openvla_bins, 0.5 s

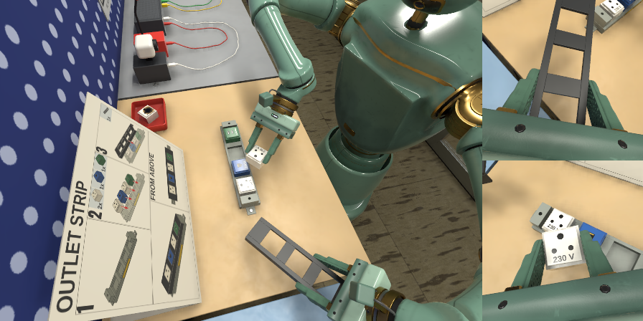R 44 -17 620, -43 86 27, -81 -50 30, 44. L 139 224 466, -58 -4 81, 64 -65 42, 57. Base. Camera 611, 1 -54 -84

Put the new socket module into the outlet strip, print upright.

103 106 141 126 167 190 78 128 128 128 128 128 128 110 128 128 128
